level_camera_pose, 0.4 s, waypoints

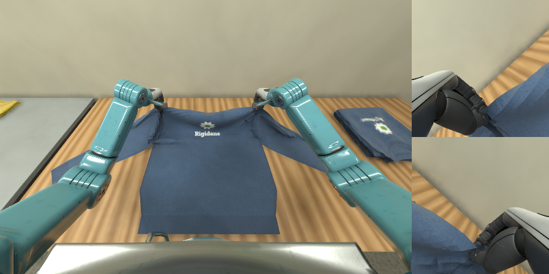R 229 410 484, 0 98 19, 1 -19 98, 0, tips 15 42 122, 19 57 125, 4 57 124. L -203 411 486, 0 98 19, 0 19 -98, 0, tips 12 -44 122, 20 -55 125, 4 -56 125. Base. Head 0 52. Camera 569, 0 79 62, 100 0 0
R557603371500598519501481598000t500500500i500500500m500500500 L449603372500598519500519402000t500500500i500500500m500500500 B500500500 E500500

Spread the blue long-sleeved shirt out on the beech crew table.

R557590366500596527501473596000t504525488i501480491m501491496 L450591366500597526500526403000t507474487i500520491m501511495
